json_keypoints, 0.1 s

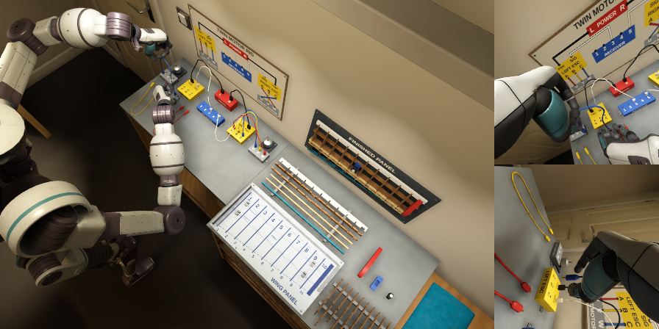R 757 149 110, 77 16 -61, -2 97 23, 13, tips 21 34 153, 23 82 155, 9 54 93. L 762 171 329, 0 0 -100, -100 0 0, 0, tips 24 -49 134, 28 -65 135, 9 -55 79. Base. Camera 286 -821 1421, 30 31 -90, 70 -71 -1
{"right": {"points": [663.7, 130.1, 183.0, 756.9, 133.3, 105.7, 756.2, 165.6, 113.4], "thumb": [20.9, 34.0, 153.0], "index": [23.0, 81.5, 154.5], "middle": [8.9, 53.8, 92.7]}, "left": {"points": [762.5, 170.9, 449.3, 752.1, 170.6, 329.3, 772.1, 170.6, 329.3], "thumb": [24.0, -49.3, 134.0], "index": [27.7, -65.1, 135.4], "middle": [8.7, -55.4, 78.8]}, "base": [0.0, 0.0, 0.000]}

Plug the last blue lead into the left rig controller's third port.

{"right": {"points": [660.5, 129.7, 182.0, 753.7, 135.2, 105.3, 753.1, 162.7, 111.8], "thumb": [21.0, 39.0, 153.0], "index": [23.0, 77.5, 154.5], "middle": [8.9, 53.9, 92.9]}, "left": {"points": [762.7, 171.0, 449.2, 752.3, 170.7, 329.3, 772.3, 170.7, 329.2], "thumb": [26.3, -64.0, 125.5], "index": [30.8, -52.6, 128.0], "middle": [8.7, -55.5, 79.4]}, "base": [0.0, -0.1, 0.000]}
